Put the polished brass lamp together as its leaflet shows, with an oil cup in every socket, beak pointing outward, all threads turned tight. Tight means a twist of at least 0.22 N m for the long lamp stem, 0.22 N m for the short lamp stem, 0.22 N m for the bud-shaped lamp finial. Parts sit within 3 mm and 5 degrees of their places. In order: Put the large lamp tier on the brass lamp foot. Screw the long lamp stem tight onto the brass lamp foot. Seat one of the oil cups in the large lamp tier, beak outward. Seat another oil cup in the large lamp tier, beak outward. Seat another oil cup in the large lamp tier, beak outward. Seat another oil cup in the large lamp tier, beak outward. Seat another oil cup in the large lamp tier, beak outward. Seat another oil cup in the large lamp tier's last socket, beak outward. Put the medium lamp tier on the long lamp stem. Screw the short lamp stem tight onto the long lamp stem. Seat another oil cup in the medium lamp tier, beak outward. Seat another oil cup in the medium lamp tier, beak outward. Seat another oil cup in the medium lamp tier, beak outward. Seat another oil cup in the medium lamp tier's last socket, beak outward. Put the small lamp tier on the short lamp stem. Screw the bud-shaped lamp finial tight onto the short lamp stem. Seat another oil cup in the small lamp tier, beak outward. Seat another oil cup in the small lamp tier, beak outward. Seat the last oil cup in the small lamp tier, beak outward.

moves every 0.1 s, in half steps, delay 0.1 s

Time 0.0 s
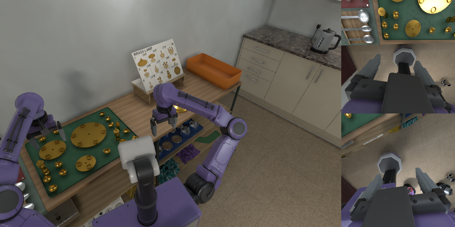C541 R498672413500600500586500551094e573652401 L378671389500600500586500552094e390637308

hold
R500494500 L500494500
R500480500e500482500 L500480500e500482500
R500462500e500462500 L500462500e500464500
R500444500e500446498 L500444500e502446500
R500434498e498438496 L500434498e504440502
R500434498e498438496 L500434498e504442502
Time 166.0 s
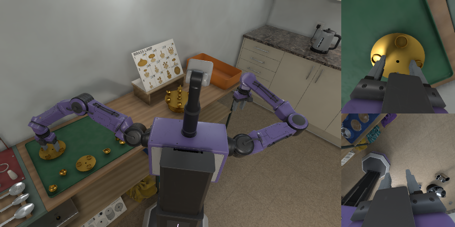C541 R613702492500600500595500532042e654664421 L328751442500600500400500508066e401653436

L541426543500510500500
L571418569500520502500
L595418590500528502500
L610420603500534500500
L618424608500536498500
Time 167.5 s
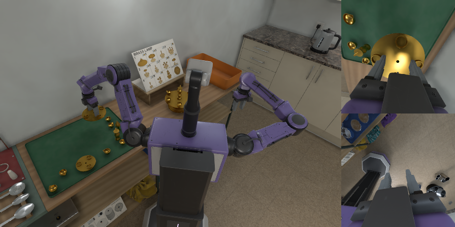C541 R613702492500600499595500532042e654663421 L388715491500600500429500570066e446618448

L654448577500554500500
L656452573500554500500
L659454569502556498500
L661456565502556498500
L663458561502556498500
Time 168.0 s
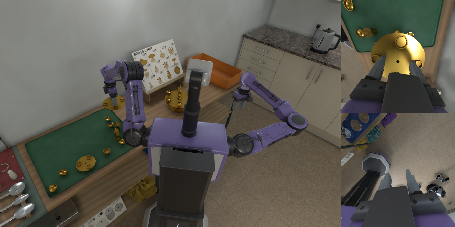C541 R613702492500600499595500532042e654663421 L418706507500600500459500591066e462614445

L665462559500554500500
L666464554500552500500
L670468550500552500500
L670470544502550498500
L671472540502550498500
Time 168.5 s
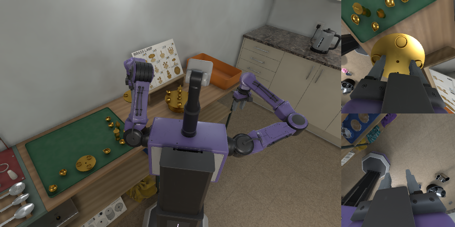C541 R613702492500600499595500532042e654663421 L453699519499600499499501600066e475614444

L673476534502546498500
L675478532500546500500e533514514
L674482526500542500500e523516520
L670484524500540498500e510518527
L652486517502532498500e512520527
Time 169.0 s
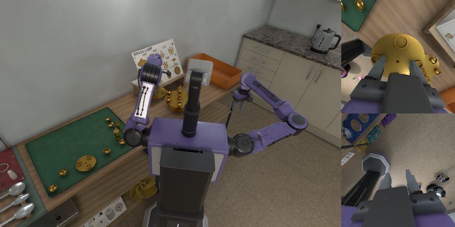C541 R613702492500600499595500532042e654663421 L484696526499600499527501596066e482616446

L627488513502526498500e510522527
L595490507502516498500e504518524
L567492505
L538492501
hold
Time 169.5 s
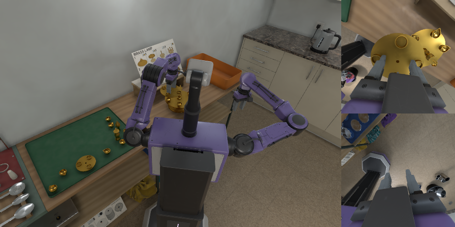C541 R613702492500600499595500532042e654664421 L510695529500600499543501590066e484621451

hold
hold
hold
hold
B500500497
B500500488
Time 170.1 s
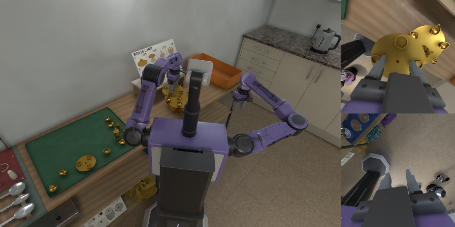C541 R613702492500600499595500532042e654664421 L511695529500600500543500590066e484621451

B500500474
L504494498 B500500461
R506500496 L506494498 B500500450
L506494498500502500500 B500500440
B500500431
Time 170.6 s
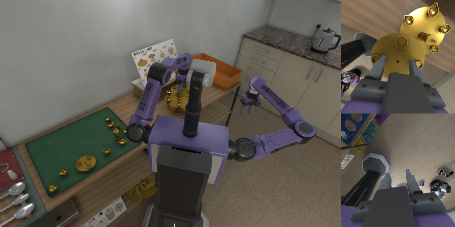C541 R627702478500600499598500518042e658664402 L532695529500600500556500583066e494621456

R500498496 L502494498 B500500425
R500498496 B500500421
B500500419
B500500418
B500500421
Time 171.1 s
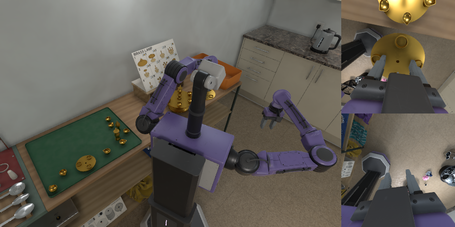C541 R649702445500600500599500490042e656664363 L571695521500600499577500564066e514621462

B500500425
B500500432
B500500441
B500500451
B500500463
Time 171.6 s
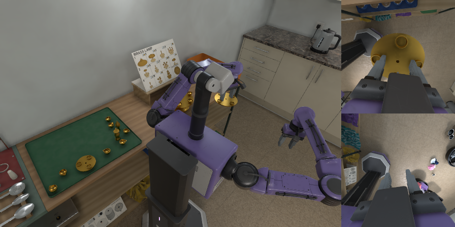C541 R658702417499600500595501469042e649664338 L599695508500600499589500546066e529621462

L496496502 B500500475
R498498502 L494496502 B501500488
R496498504 B506500497
B518500501
B532500501
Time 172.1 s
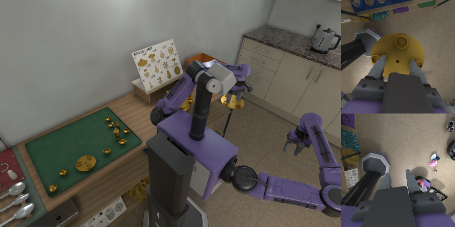C541 R660702410500600500593500463042e645664328 L606695504500600500592500540066e536621462

R506504506 B545500500
B555500499
B562500499
B564500499
B562500500
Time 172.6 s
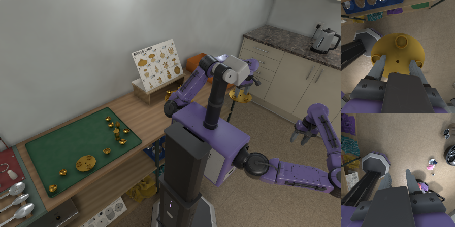C541 R680702428499600500593500463042e662663345 L626695522500600499592500540066e552621478

B556500500
B547500500
B534500500
L494490494 B519500500
B506500505
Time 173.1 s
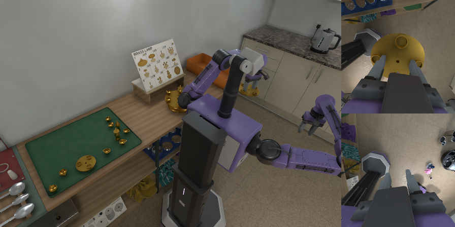C541 R698703446499600499593501463042e683663364 L644696540499600499592501540066e573621498

B500500518
L492490497 B499500536
R496498504 L494496502500498500500 B500500553
L497500508 B500500564
B500500568
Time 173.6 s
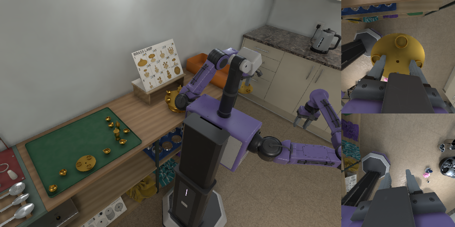C541 R693702463499600500597500476042e689663381 L627695549500600499585501552066e563621498

R496498500 B500500565
B500500555
B500500540
R504500496 B500500520
L506494498
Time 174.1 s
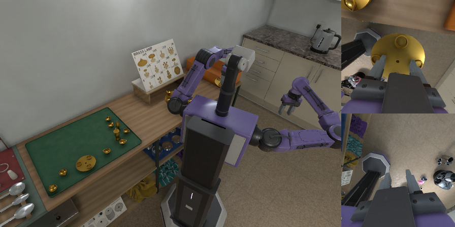C541 R684702485500600499600500492042e695663402 L604695559500600499575500566066e550621498

R504500494 L506494496 B500500500
B500500501
B500500503
B500500504
B500500506
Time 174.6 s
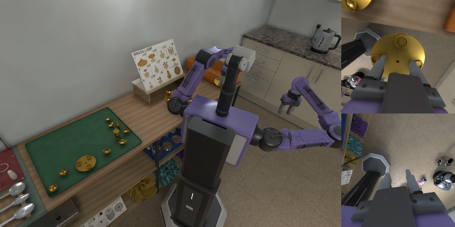C541 R684702485500600500600500493042e695663404 L604695559500600499575500567066e550621498

B500500507
B500500508
B500500509
B500500510
B500500511
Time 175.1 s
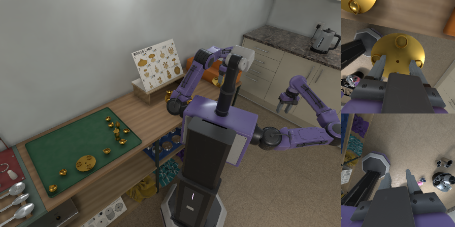C541 R682702489500600500600500496042e695663407 L600695560500600499573500569066e548621497

B500500512
B500500512
B500500513
B500500514
B500500515
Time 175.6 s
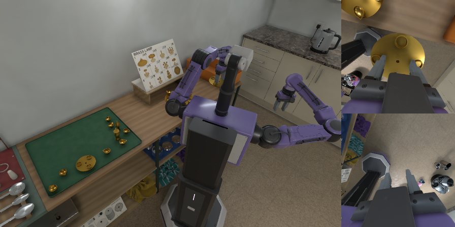C541 R679702494500600500600500500042e696663413 L594695561500600499570500572066e545621497

B500500515
B500500516
B500500517
B500500518
B500500518
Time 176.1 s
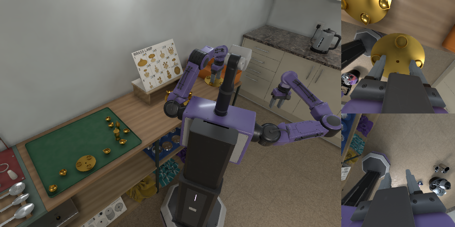C541 R675702501500600499600500507042e696663422 L585695563500600499565500576066e540621495

B500500518
B500500518
B500500518
B500500519
B500500519
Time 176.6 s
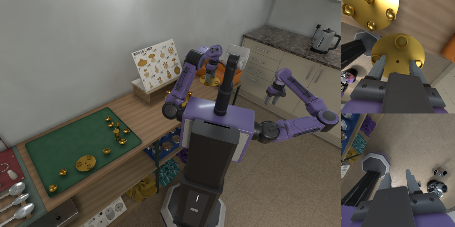C541 R669702509500600499599500513042e696663431 L576695565500600499560500580066e535621494

L498494498 B500500520
B500500519
B500500519
B500500519
B500500519
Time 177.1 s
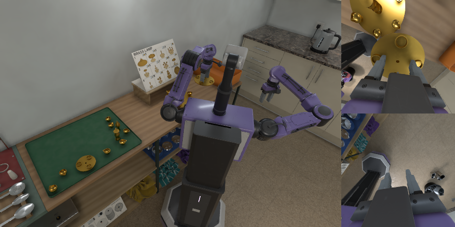C541 R663702516500600499598500520042e695663440 L566695565500600499554500584066e530621492

B500500519
B500500518
B500500518
B500500517
B500500517
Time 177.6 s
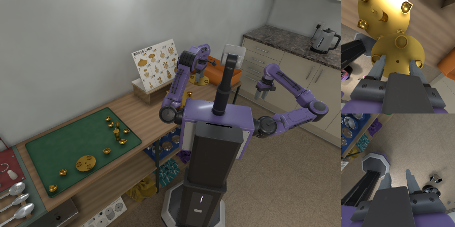C541 R657702522500600499596500526042e694663449 L557695565500600499549500587066e526621490

B500500517
B500500516
B500500515
B500500514
B500500514
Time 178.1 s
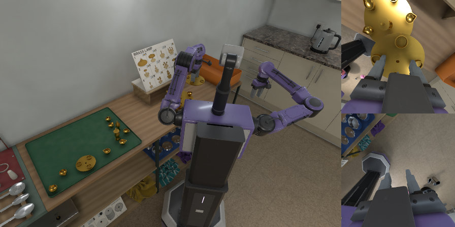C541 R651702527500600499595500532042e692663456 L549695565500600499544500590066e522621487

B500500513
B500500512
B500500512
B500500511
B500500510
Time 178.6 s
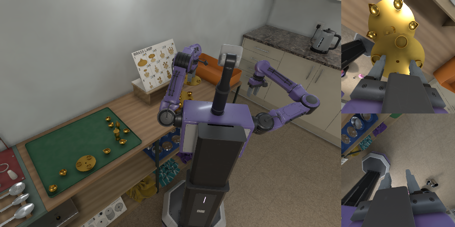C541 R646702531500600499593500536042e690663462 L543695564500600499540500592066e519621486

B500500508
B500500507
B500500506
B500500505
B500500504
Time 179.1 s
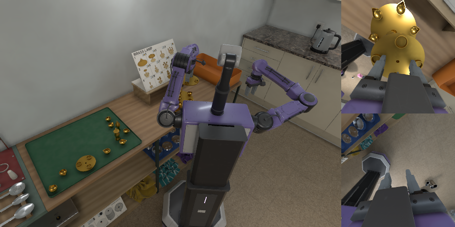C541 R644702533500600499592500538042e689663465 L539695564500600499537500593066e518621485

B500500503
B500500502
B500500502
B500500510
B500500525
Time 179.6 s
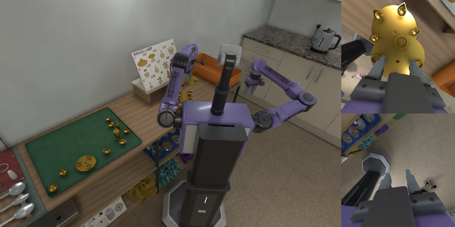C541 R642702534500600499592500539042e689663467 L538695563500600499536500593066e517621484

B500500538
B500500539
B500500526
hold
L508494497
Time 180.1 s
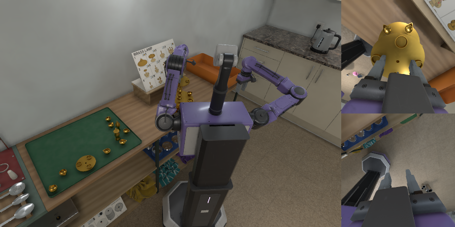C541 R630702542500600499587500548042e684663480 L522695560501600499526500596066e511621479

hold
hold
hold
hold
hold
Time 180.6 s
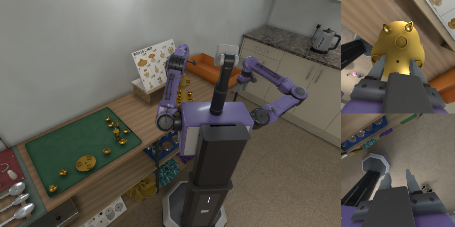C541 R631702542500600499588500548042e684663479 L524695560500600499527500596066e511621479

hold
L502498498
L502504500
L504512500500502500500
L508520499
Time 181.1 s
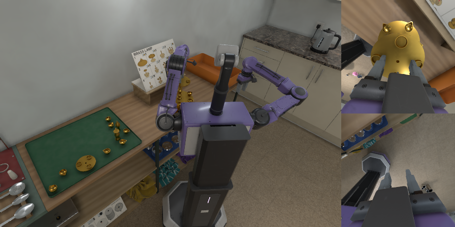C541 R631702542500600499588500548042e684663479 L524696560500600499527500596066e511621480

L508526499502504500500
L506528500502504502500e492504507
L502526498e487504509
L500520498e485504509
L498514498
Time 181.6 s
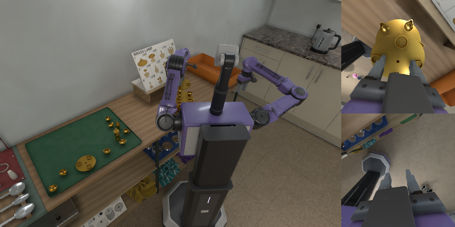C541 R631702542500600499588500548042e684663479 L525702561499600500529500596066e510622481

L500508498
hold
hold
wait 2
L500504498
L500514498
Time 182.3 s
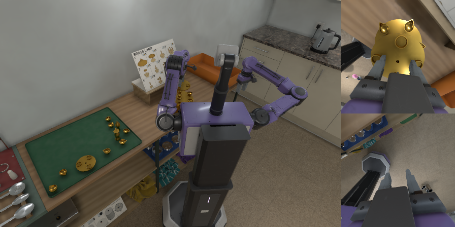C541 R631702542500600499588500548042e684663479 L525704561499600500529500596066e510623482

L500522498
L500522498
L500514498
hold
hold
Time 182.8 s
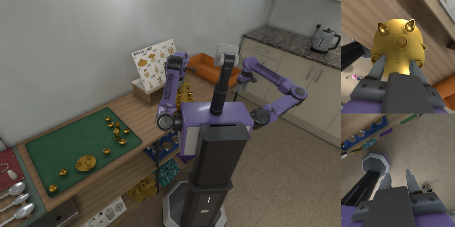C541 R631702542500600499588500548042e684663479 L525708561499600500529500596066e510624483

hold
hold
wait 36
L502496498500500500490
hold
L500494500
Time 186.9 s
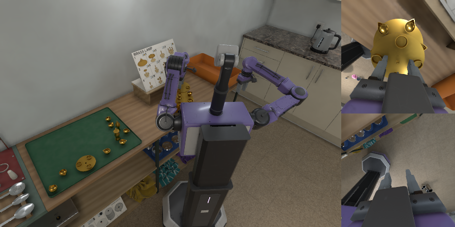C541 R631702542500600499588500548042e684663479 L525708560500600500529500596056e510624483

L500492500
L498480500
L496468500
L480460499498496500500
L456460499500492500500
